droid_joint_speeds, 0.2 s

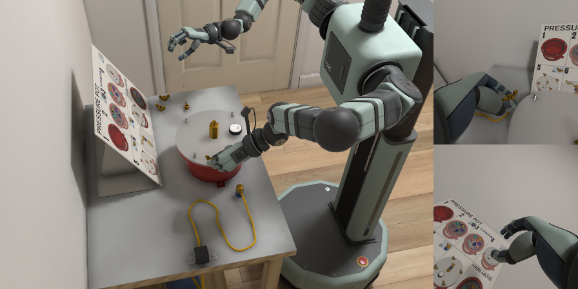R joints 113 75 36 125 -39 28 -97, 552 -250 257, 77 29 -57, 58 4 81, 35, tips 13 15 105, 20 63 105, 5 63 106, -8 34 55. L joints 117 36 48 129 46 54 47, 514 129 155, 45 -55 -70, -77 -64 0, 4, tips 13 -27 104, 13 -50 106, 5 -38 53, -8 -36 47. Torso joints 713. Base. Camera 677 952 1101, -14 -67 -73, -98 21 0

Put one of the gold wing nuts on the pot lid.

[0.00, 0.00, 0.00, 0.01, 0.00, 0.01, -0.01, 0.56, 0.000, 0.000, 0.000, 0.000, 0.000, 0.000, 0.000, 0.000, 0.000, 0.000, 0.000, 0.000, 0.02, -0.79, 0.37, -0.61, 0.65, -0.49, 0.80, 1.00, 0.000, 0.000, 0.000, 0.000, 0.000, 0.000, 0.000, 0.000, 0.000, 0.000, 0.000, 0.000, 0.000, 0.000, 0.000, 0.00]
